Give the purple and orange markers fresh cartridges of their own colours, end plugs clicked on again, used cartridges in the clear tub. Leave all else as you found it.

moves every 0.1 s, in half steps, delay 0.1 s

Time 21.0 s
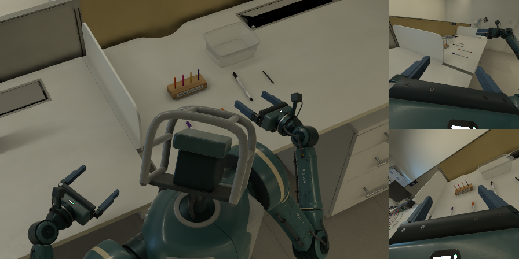C549 R544824558435507576574529561110e582862454 L438831490558507581580515442110e411858376

hold
R496500501 L502500499
R490500503502496499493 L504498501501502502494
R468496506509488495500 L515494502501508510500
R438494511518478490488 L530490503501516523491
R406490515528468483500 L547488502501524535500
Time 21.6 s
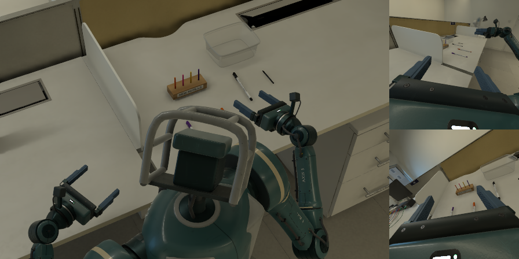C549 R539823559431505572571525566099e582863459 L440830490561509579577519439100e409857380

R385486515535458479490 L554488500501530544491
R373480508543454476500 L556490497503534549500
R368478501550452474490 L553494496502536554491
R372478492554452471500 L544502493503536556500
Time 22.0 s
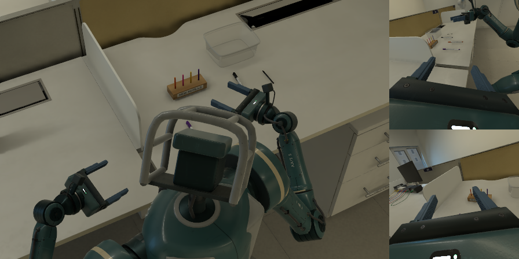C549 R515820561413500549549494587080e582863479 L452828490570530565551542425083e400850394

R376478484558454469490 L533510492501536556491
R387480479560456471500 L522516491501536556500
R396484476563456472490 L512522490501534556491
R408490474564456472500e472460599 L501528489501532558500
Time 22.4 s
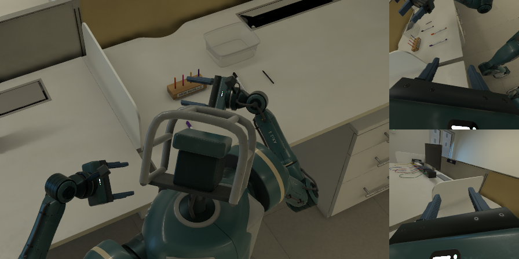C549 R489816558402506519513449585062e579857503 L458830488566559547510555417065e394840409

R419496475566458471490e468456592 L491534490499532559491
R433502479566460469500e470450585 L481538491498530561500
R445508484566462469490 L473540494498530561491
R460512492566462469500 L463540495496528562500
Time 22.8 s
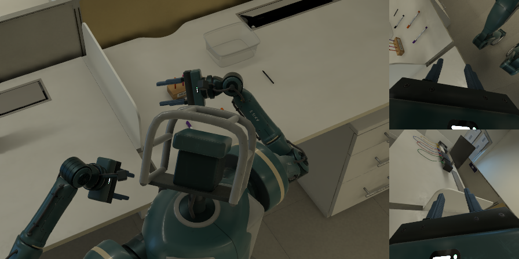C549 R473815553403524496477417550043e572847521 L456838486543584534467550420048e391830419

R471518501564462470489 L455540495496526562491
R487522510562464470500 L448536495497524564500e490444528
R499524517561466468492 L444532496495522564494e487430527
R510522524554468471500 L448524500494516556500e489422524
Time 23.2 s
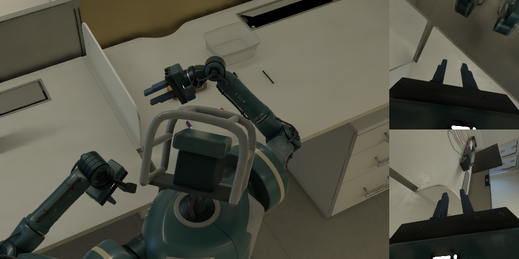C549 R468820554414549488451413499024e567836532 L446846485506596527435524428030e389818426

R517520528546472473500 L456518499495512545500e494430521
R518516524534480481500 L468510499497508530500e495452512
R511508515520490490500 L483504499498504515500e497472505
R504504505507496496500 L494502500500502506500e499484503
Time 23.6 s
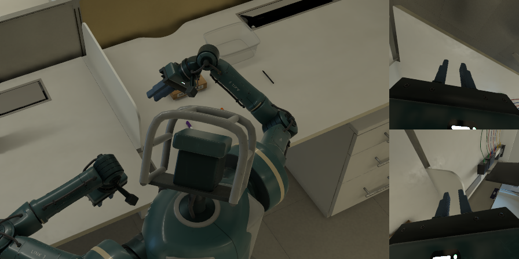C549 R471824559426566491441428464022e566831535 L437849485480595524426501433029e388807429

hold
hold
hold
B500499499
R500500500 B501496498
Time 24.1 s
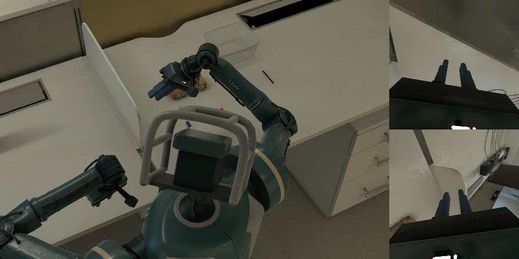C549 R471824559426567491440429463022e566831535 L437849485478594524425500434029e388806429

B501491496
B502487494
B503483491
B504479489
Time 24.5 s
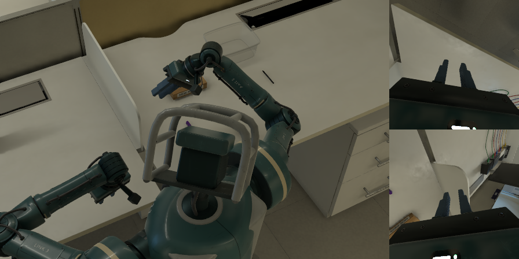C549 R476824563426567492440429464022e571831538 L441849489479595525424500435029e392806435

B504475488
B504471487
B504468485
B505466483
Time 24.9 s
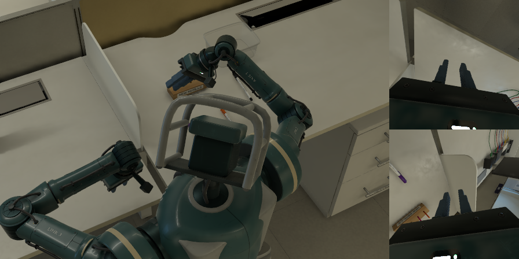C549 R488824572426567495438429466022e583831545 L450849500480595526422500438029e400806449

B506465482
B506463482
B505462481
B505461481
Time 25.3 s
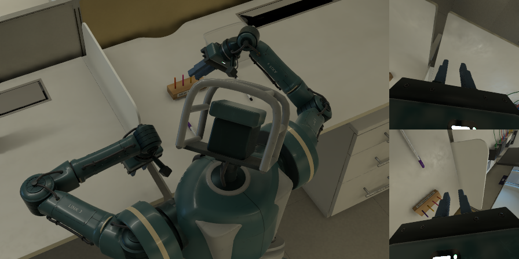C549 R506824585426567499437429469022e600831553 L464849515481595526419500442029e412806466

B506461481
B506462481
B506462481
B505463482
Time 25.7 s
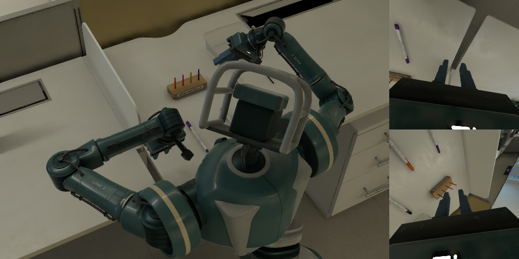C549 R526824598426567503435429473022e618831560 L481849530483595528415500447029e425806484

B505466483
B505468484
B505471486
B504474488
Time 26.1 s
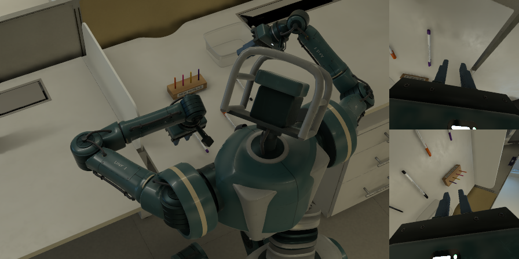C549 R544824608426567507434429476022e634831565 L495849542484595528413500451029e437806499

B503478489
B503481490
B502485492
B502490495
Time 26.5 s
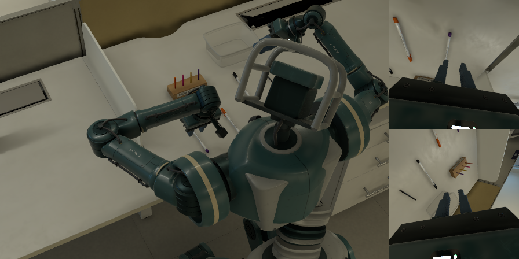C549 R556824613426567509433429478022e643831568 L505849550485595529411500454029e445806507

B501494498
hold
hold
hold
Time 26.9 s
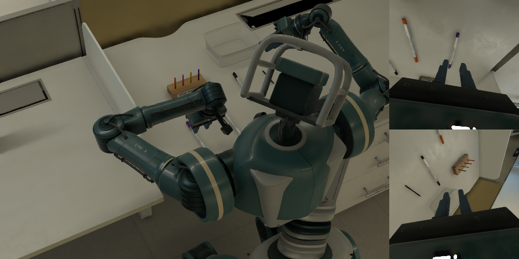C549 R559824615426567509433429479022e645831568 L508849552485595529411500454029e446806509

hold
hold
L497504505
L495510512
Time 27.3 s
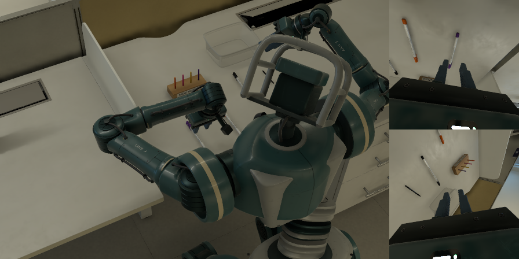C549 R559824615426567510433429479022e645831568 L507850552485595529411500454029e446806509

L490526528
L488542542
L490556535
L494556521
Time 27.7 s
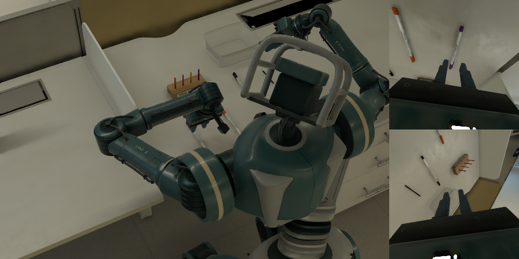C549 R559824615426567510433429479022e645831568 L505858559485595529411500454029e447810509

L499540509
L499520504
L500506500
hold
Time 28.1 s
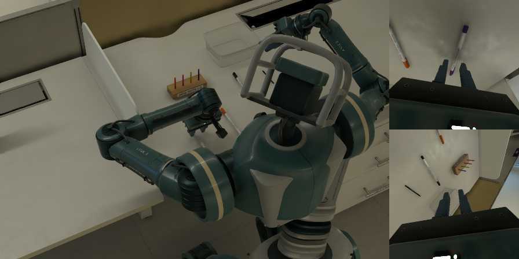C549 R559824615426567510433429479022e645831568 L505863560485594529411500454029e447813508

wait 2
L500502500500498500500
L500506500
L500512500
L498512501
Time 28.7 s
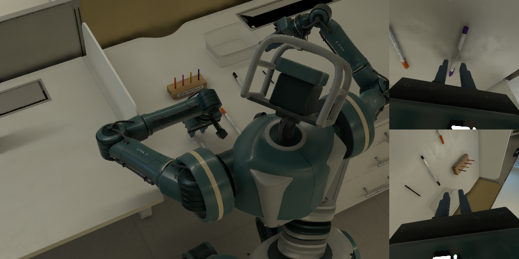C549 R559824615426567509433429479022e645831568 L505865560485595529412500453029e447814508

L498512501
L500510500
L500508500
L500506500
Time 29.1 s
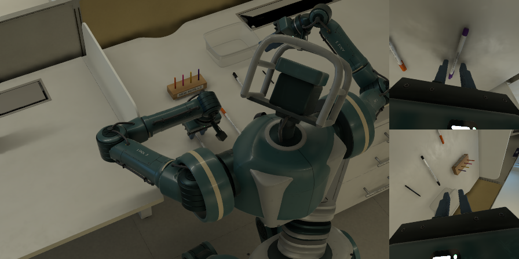C549 R559824615426567509433429479022e645831568 L504867560485594529412500453029e447815508

L500506500
L500500500
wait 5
L500500500500500500472
hold
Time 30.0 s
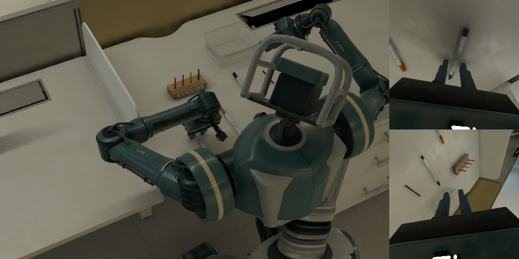C549 R559824615426567509433429479022e645831568 L504867560485595529411500453024e447815508

hold
hold
hold
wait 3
R497500499 L500496500
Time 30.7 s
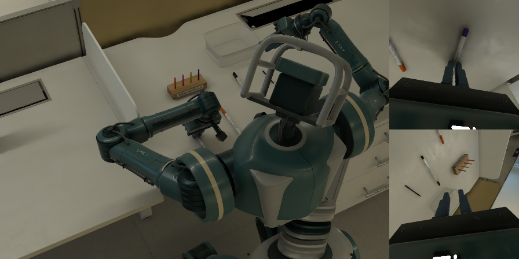C549 R559824615426567510433429479022e645831568 L504867560485595529411500453008e447815508

R493500492 L500490500
R482498476 L499476498499498498500
R469496461 L497464499498492494500
R456494445 L495458497494478487500
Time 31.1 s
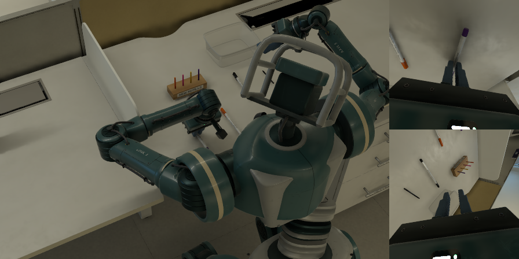C549 R555823610426567509433429479022e644831569 L504862560486595528413501451008e447814508

R448492433 L492462496491462478500
R444494427 L492468496487450473500
R444494427 L492474496485444467500
R444492427e457514516 L492474496485440465500
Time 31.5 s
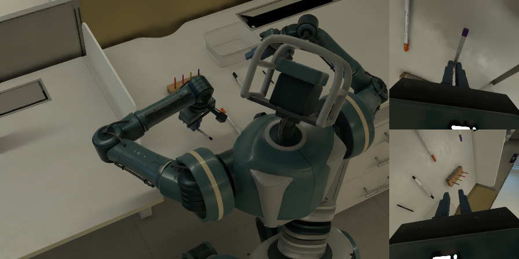C549 R544822595426567510433429479022e639832571 L503855559497599517435511425008e445814505

R444492427 L492476494485440465500
R442492428500500500500 L492474496485442467500e485504478
R444494427 L493474498485440465500e481504472
R444494427 L493472498487440464500
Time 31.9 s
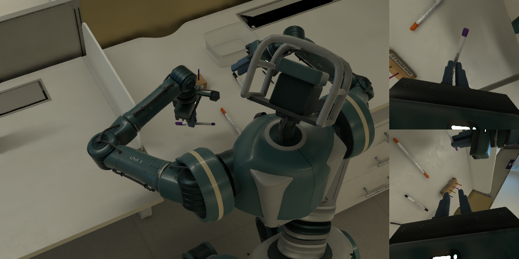C549 R532820580426567510433429479022e628834575 L501849558518598509477513404008e442815500

R444496429 L493474498485440465500
R446502439 L494474500485444467500
R452510452 L494476502489450470500
R461518468 L494482502492464480500
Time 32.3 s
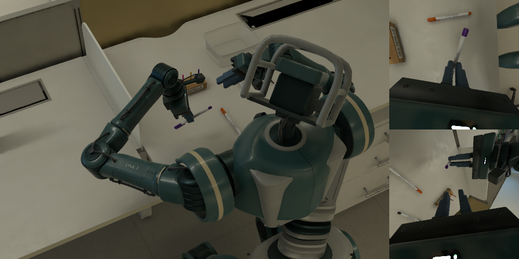C549 R520821567426567510433429479022e614835578 L500844558537592512520504402008e438818494

R469522482 L496490501494478487500
R481518493 L500496500
R491510499
L500500500500500500500
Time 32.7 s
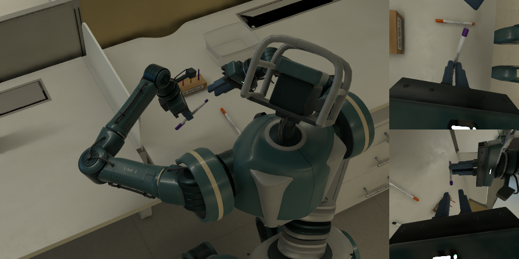C549 R516824564426567510433429478022e611836577 L499842558542590513530500405008e438819492

hold
L500500500
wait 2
R499502498
R497504497
R494510494
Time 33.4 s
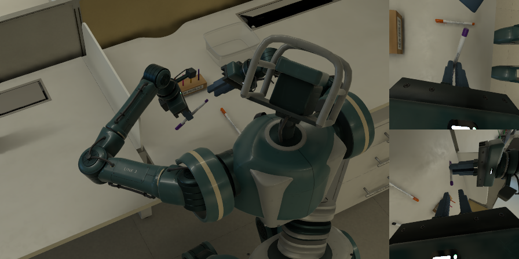C549 R516825564426567510433429478022e611837577 L499842558542590513530500405008e438819492

R491514490
R488518487501502502500
R486518488
R487516492e491516490
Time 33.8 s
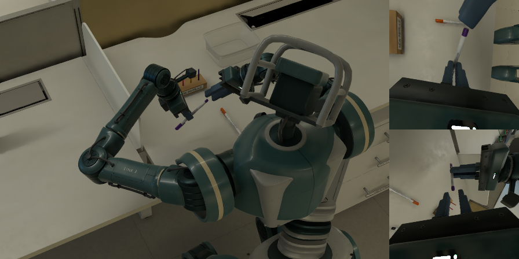C549 R513828562426566510433429479022e609839576 L499842558542590513530500405008e438819492

R491512497
R495506497
R497502499
hold
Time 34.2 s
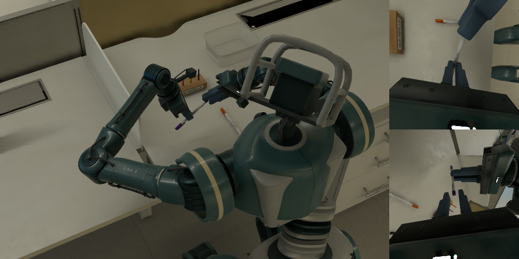C549 R512830561426566511433429479022e608841575 L499842558542590513530500405008e438819492

hold
R500500500500500500478
hold
hold
hold
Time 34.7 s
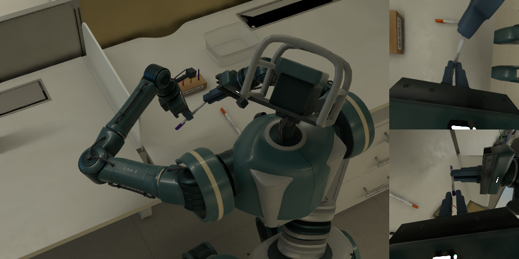C549 R512830561426566511433429479008e608841575 L499842558542590513530500405008e438819492

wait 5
R503498501
R507492502
R514486506
R528484510503498497500
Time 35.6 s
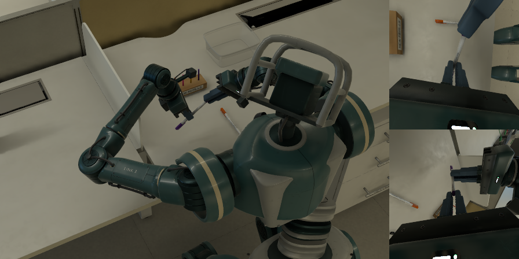C549 R512829561426566510433429479008e609840575 L500842558542590513530500405008e438819492

R540490515505496490500
R551518524511490476500
R561550535518484463500
R570574543521480454500
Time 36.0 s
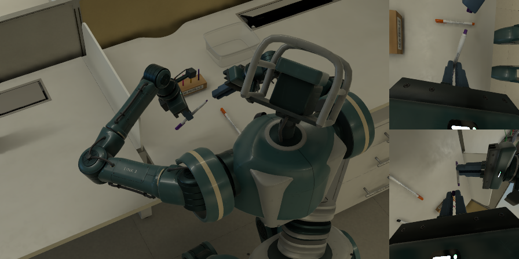C549 R522830566434574511427439471008e617835577 L499842558542590513530500405008e438819492

R575586546525478446500e539482503
R575590546526478444500
R573588544525480446500
R562582539522484456500
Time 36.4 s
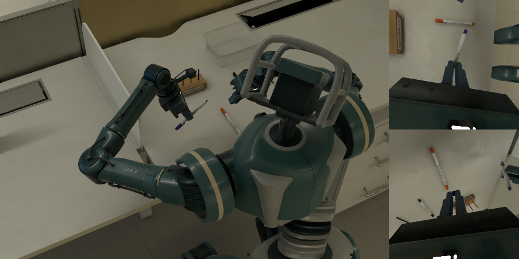C549 R537848575463591518417476450008e625831578 L499842558542590513530500405008e438819492

R547574529516486466500
R526560517508492479500
R511546507503498491500
R503528501
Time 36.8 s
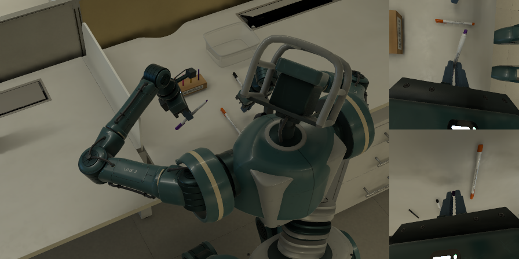C549 R546863581482595525418499442008e628832576 L499842558542590513530500405008e438819492

R500512500
R500504500
hold
hold
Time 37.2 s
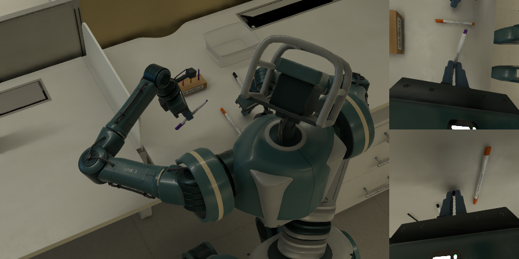C549 R546866581482595525418500442008e628833576 L499842558542590513530500405008e438819492

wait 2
R500502500
R500504500
R500506500
R500508500
